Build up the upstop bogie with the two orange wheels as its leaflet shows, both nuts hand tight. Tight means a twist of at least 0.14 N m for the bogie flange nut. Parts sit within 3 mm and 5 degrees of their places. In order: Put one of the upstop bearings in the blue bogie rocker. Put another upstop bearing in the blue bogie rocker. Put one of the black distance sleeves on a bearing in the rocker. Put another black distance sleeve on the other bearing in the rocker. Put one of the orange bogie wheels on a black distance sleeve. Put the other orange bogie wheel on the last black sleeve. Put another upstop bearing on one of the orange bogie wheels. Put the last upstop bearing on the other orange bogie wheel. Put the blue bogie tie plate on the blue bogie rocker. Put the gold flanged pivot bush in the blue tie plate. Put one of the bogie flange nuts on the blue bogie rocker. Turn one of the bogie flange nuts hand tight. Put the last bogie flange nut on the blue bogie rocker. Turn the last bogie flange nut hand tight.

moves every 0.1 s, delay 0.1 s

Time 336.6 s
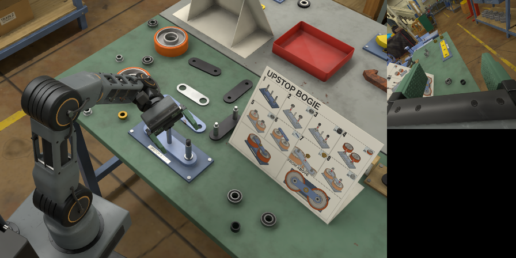C551 R488727434556506418420529448094e421676417

hold
R503504500501498501500
R509511500502496503500
R515519500503493506500
R521526500504490508475
R525531500505488510500
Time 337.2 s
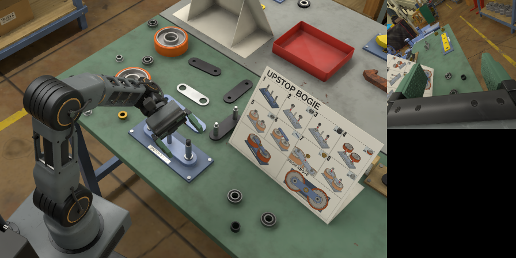C551 R494735434564515424424526441085e422676418

R526533501505486512500
R526534501505486513500
R525533501505487512500
R525533502505487513500
R524533502505487513500
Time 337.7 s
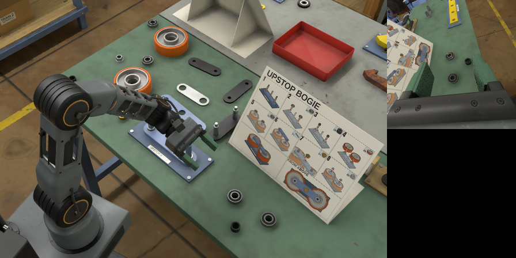C551 R509754435574537444436515425069e427678419

R523532501505487513500
R523532501504487514500
R523532501503487514500
R523531501503488514500
R521533501503489514500
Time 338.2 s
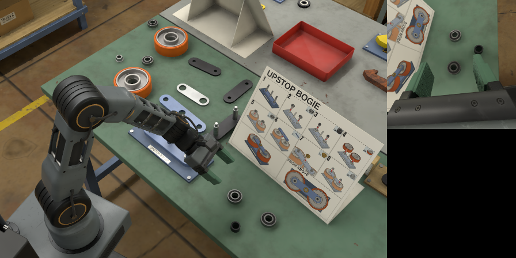C551 R522772435572559464452505412069e437681421

R520535499502491512500
R516532498501494509500
R510525498500497505500
R504515499499499502500
hold
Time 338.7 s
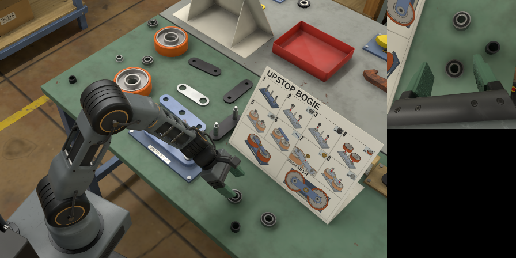C551 R529787434566569471460500408069e449687423

hold
hold
hold
R504509499
R507518498
R507523498
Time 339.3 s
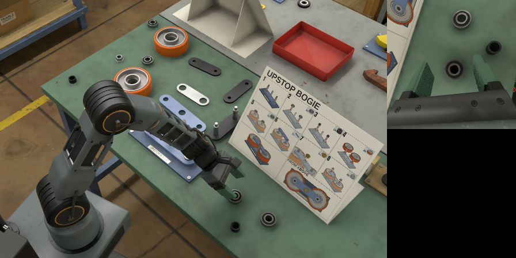C551 R530790434566569471460500408069e452689424

R505523498
R503520499
R501516500
R500509500
hold
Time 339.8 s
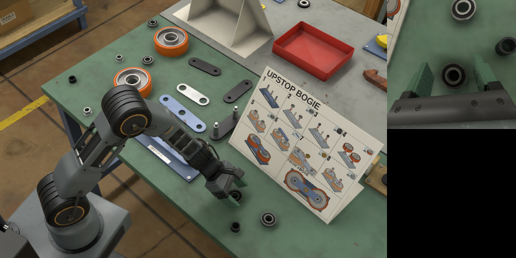C551 R533800433566569471460500408069e458694427

hold
R500500500500500501464
hold
hold
hold
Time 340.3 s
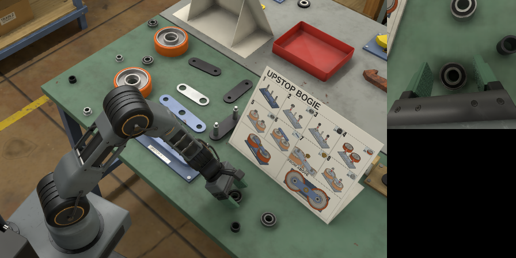C551 R533800433566570471460499408059e458694427

hold
hold
hold
hold
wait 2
R499491500
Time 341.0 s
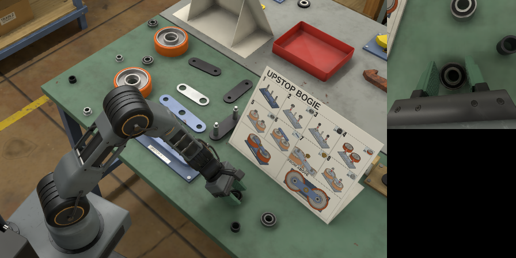C551 R533800433566570471460499408046e458694427

R498480501
R493471503500499500500
R486467506500497500500
R477466511500495499500
R469467515500494500500
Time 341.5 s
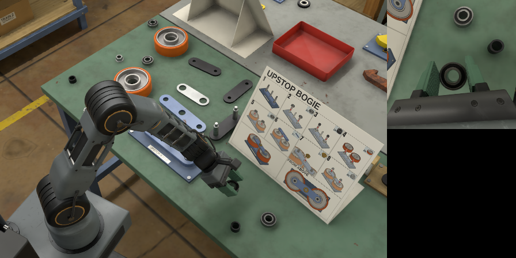C551 R524783437568569475465500406046e445685423

R465469517500493500500
R463469517500492500500
R463470518500491500500
R464471520500491500500
R463475525500489500500
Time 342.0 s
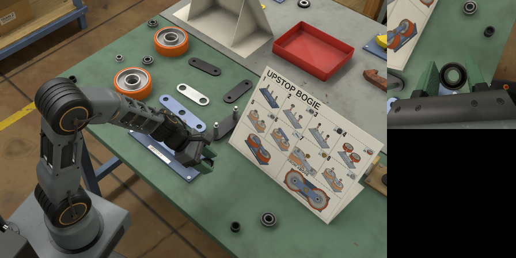C551 R506768446571569485479500402046e423676413

R463479529500487500500
R464486534500486501500
R465492539500484501500
R467497542500483500500
R469499543501483500500
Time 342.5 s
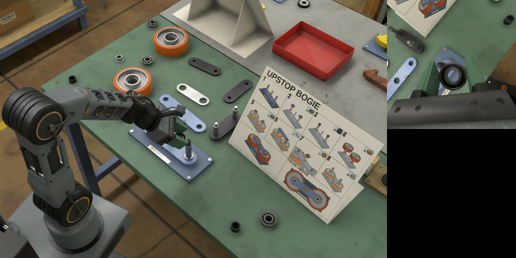C551 R484761468572569507510499400046e413674407

R470500544501484500500
R471500546500484500500
R472500547500485501500
R474501547500486501500
R476505543500487500500
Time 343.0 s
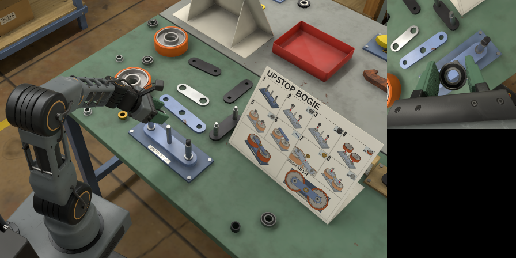C551 R470761490568570524534499406046e415675414

R479509537500489500500
R487514524501493500500
R495516510
R499510503500499501500
hold
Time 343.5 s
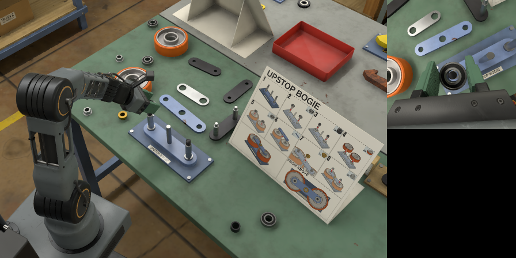C551 R464767501564570532545500410046e416677423

R500500500500500500500
hold
hold
hold
R499502500
R499504501
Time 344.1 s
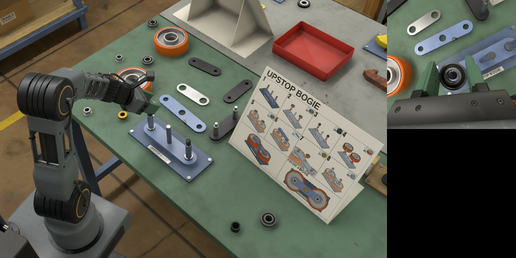C551 R464768501564570532545500410046e416677423

R499505502
R499504502
R499504502
R500505501
R500506500
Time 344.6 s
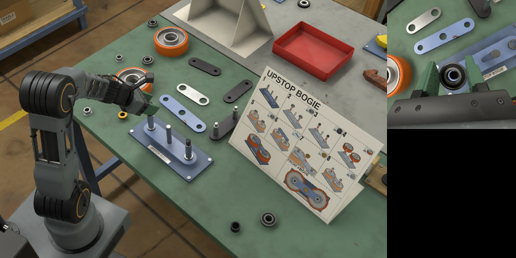C551 R463770503564569532545500411046e417678426

R500505499
R500505500
R500505500
R500505500
R500505499
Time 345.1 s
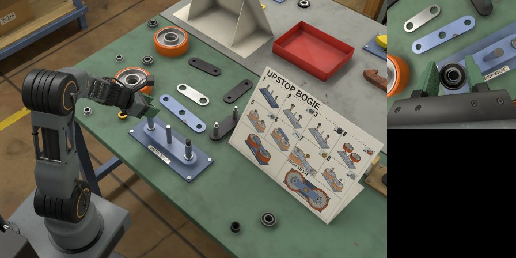C551 R463774503564569532545500411046e417678428

R500506500
R500505500
R500505500
R499505499
R500505500
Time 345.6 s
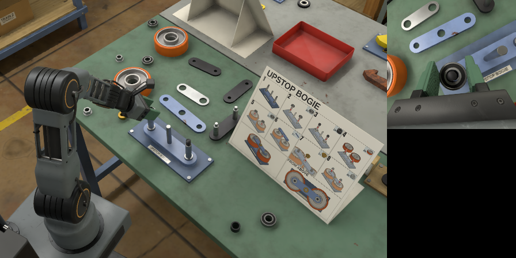C551 R463776503565569533545500411046e418679430

R500506499
R500506499
R500505499
R500505499
R500505499
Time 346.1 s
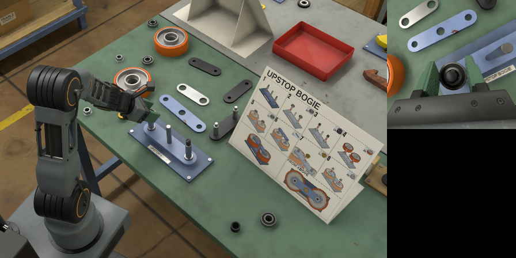C551 R463779503564569532545500411045e418680433

R500505499
R500505499
R500505499
R500506499
R500506499
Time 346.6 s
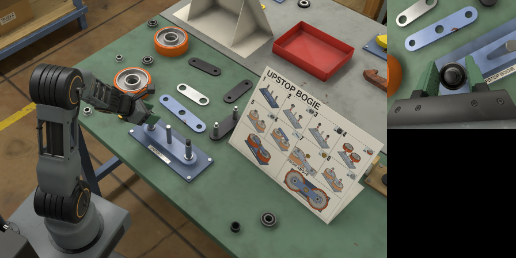C551 R463783503564569533545500411045e419681435

R500505499
R500505499
R500505499
R500505498
R500505498
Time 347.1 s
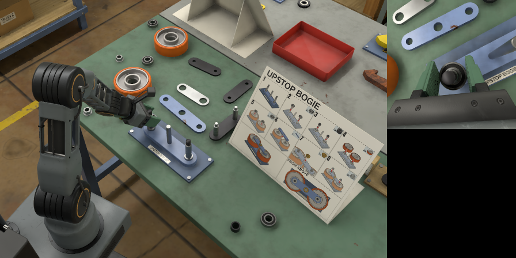C551 R463786503564569533545501411045e419682437

R500505498
R500505499
R500506499
R500506499499500500500
R500505499
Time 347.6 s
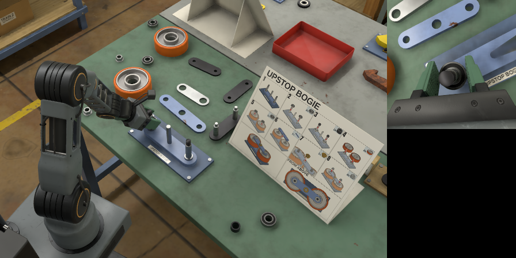C551 R463789503564569532545500411045e420684440

R500505499
R500505498
R500505498
hold
hold
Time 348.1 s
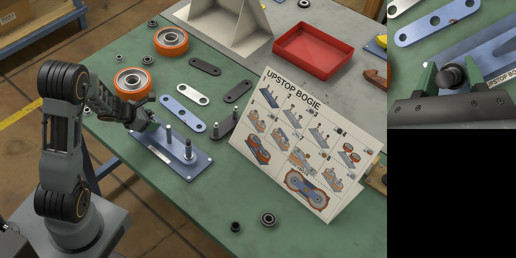C551 R463791503564569532545500411045e421685442

hold
R500499500500500500500
hold
hold
hold
R500500499500500500516
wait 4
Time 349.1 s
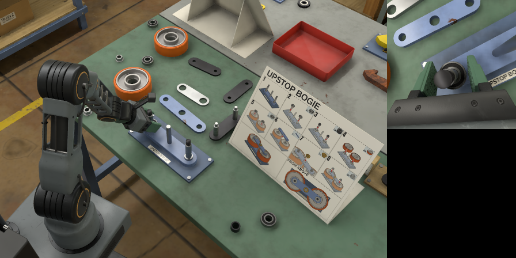C551 R463791503564569532545500411060e421685442

hold
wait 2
R496492498
R492484495
R490476493
R489470494500500500508
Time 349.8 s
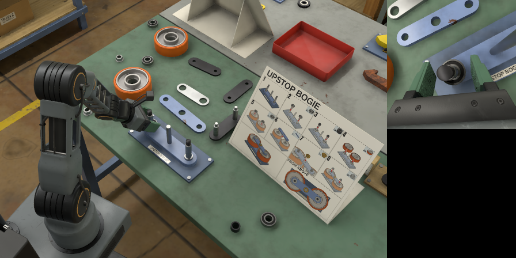C551 R460785501564569532545500411061e418681435

R490463493
R494459491500501500500
R506461485500504500500
R519466478500508500500
R531480471500512500500
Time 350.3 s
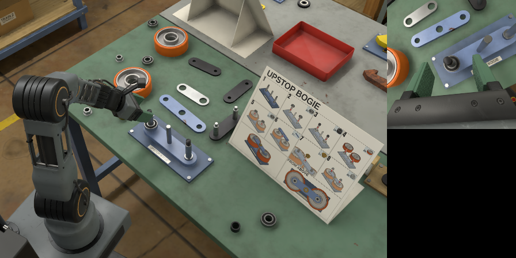C551 R459766494566569530541500409069e414675415

R538494467500515500500
R541500466499516499500
R541500465499516499500
R540500465500516500500
R541500465500516500500
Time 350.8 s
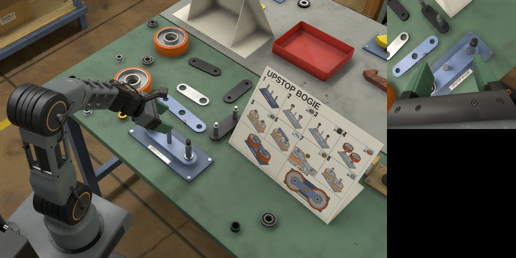C551 R481762476571570510514500401069e416675411

R541500466500515499500
R541500466500515499500
R541500465500515500500
R541500466499515500500
R541500466499514499500
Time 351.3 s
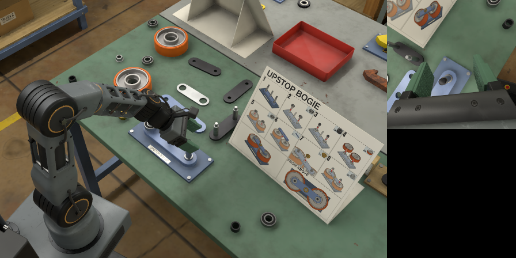C551 R505762455570570488483500401069e422676414

R541500466500513499500
R540500466500513499500
R540501466500512499500
R540504467499511500500
R540508467499511500500
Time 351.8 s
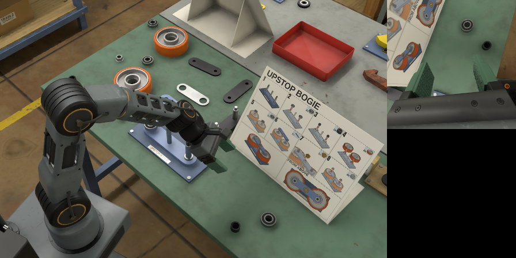C551 R528763436566570472461500408069e434679416

R538515469500510499500
R535523470500508499500
R532529472500507500500
R529533475500507500500
R524535480500505499500
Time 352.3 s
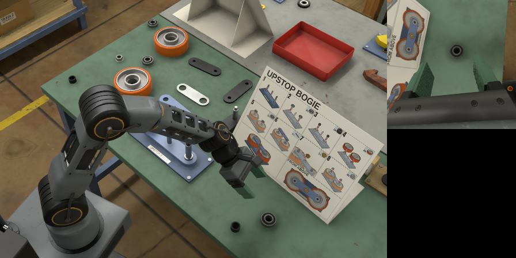C551 R545774421561570463448500415069e453688417

R519535485500503499500
R512528491
R507520495
R503510499
R501504500500500500500
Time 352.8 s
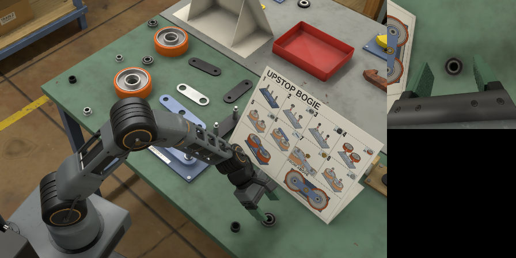C551 R552789415560570460444500417069e463695418

hold
R500500500
R501501500
R504507498
R507514496
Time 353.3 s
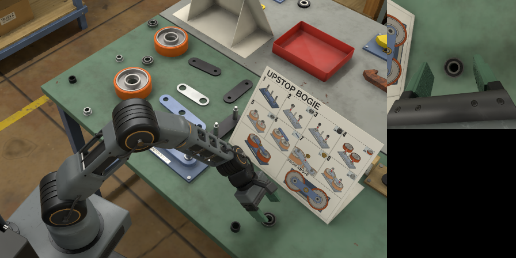C551 R554791414560570460444500417069e464697418

R508518496
R506519497
R503518498
R501514499
R500508500
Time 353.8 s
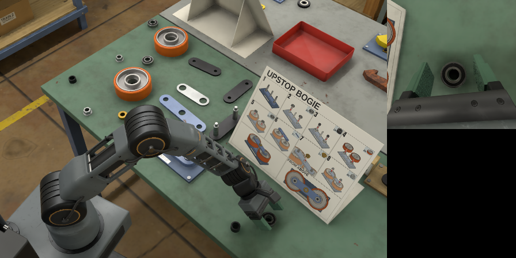C551 R556800413560569460444500417069e470703418

hold
hold
R500500500500500500464
hold
hold
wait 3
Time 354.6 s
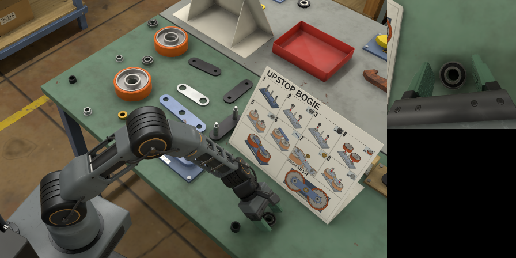C551 R556800413560569460444500417051e470703418

hold
hold
hold
hold
R500490501
R498480502
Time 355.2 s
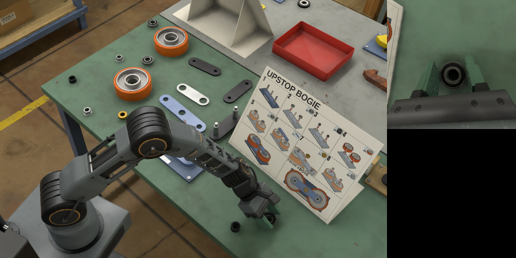C551 R556800413560570460444500417046e470702418

R491472508500497500500
R484470515500494500500
R475474524500492500500
R468480530500489500500
R465483534500487500500
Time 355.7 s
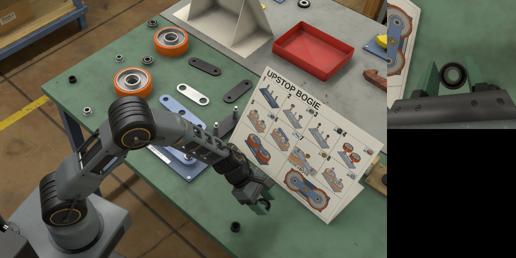C551 R545785423565569468455500410046e456690419

R463483535500486500500
R463484534500486501500
R463484535500486501500
R464483535500485500500
R464483535500484500500
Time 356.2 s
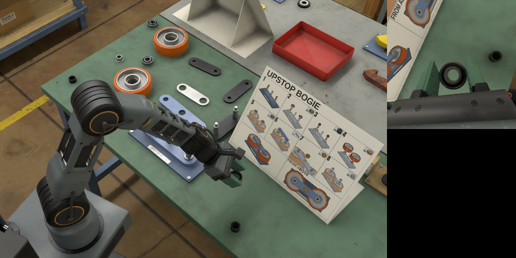C551 R525775443571569486481500402046e438681419

R464484535500484500500
R464484536501483500500
R463484536501483501500
R464484535500483501500
R466489533500483500500
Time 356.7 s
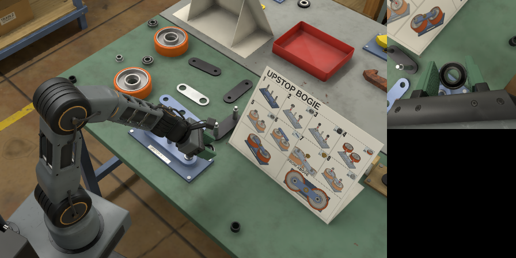C551 R506767460572569507509500400046e422676414

R470496529500485500500
R481505518500491501500
R492512508500496501500
R499509503
R500503501
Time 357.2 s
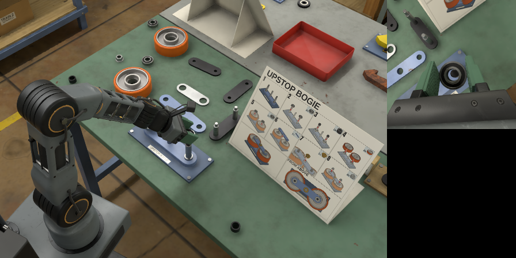C551 R496768471569570519527499404046e420676414

hold
hold
hold
R501501499
R502503498
R501505499
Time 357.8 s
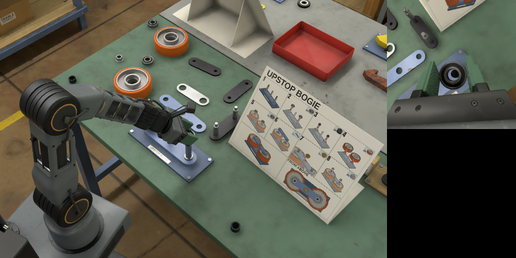C551 R496769471569570519527500404046e421676414

R500506500
R500506500
R500505500
R500505499
R500505499
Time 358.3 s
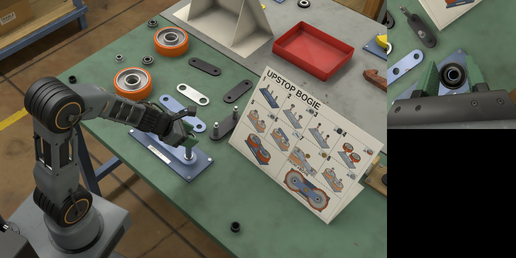C551 R496772470569569520528500404046e423676416

R500506500
R500506500
R499505500
R499505500
R500505500
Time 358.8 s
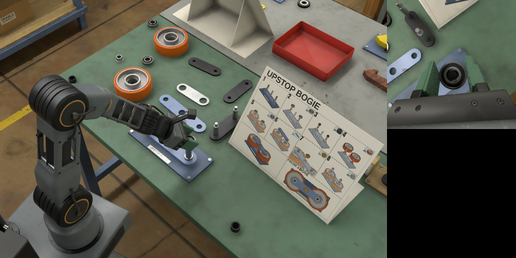C551 R496775470569569520528500404046e424677418

R501505500
R500505499
R500505499
R500506499
R500506499
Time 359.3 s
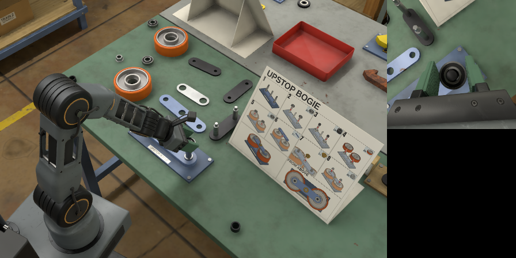C551 R496778471569569520528500404046e426678420

R500506499
R500505499
R500505499
R500506499
R500506499
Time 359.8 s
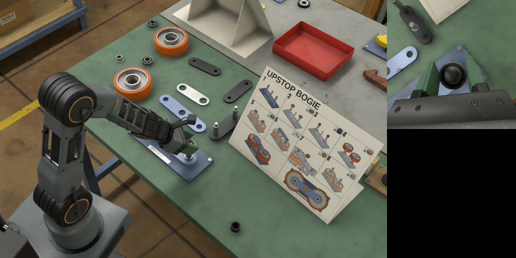C551 R496782471569569520528500404046e428679423

R500505499
R500505499
R500505499
R500506499
R500506499
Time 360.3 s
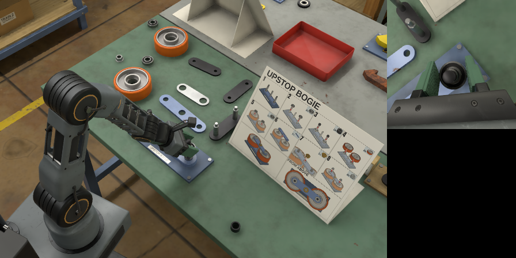C551 R496785471569569520528500404046e430680425

R500505499
R500505498
R500506498
R500506498
R499505498
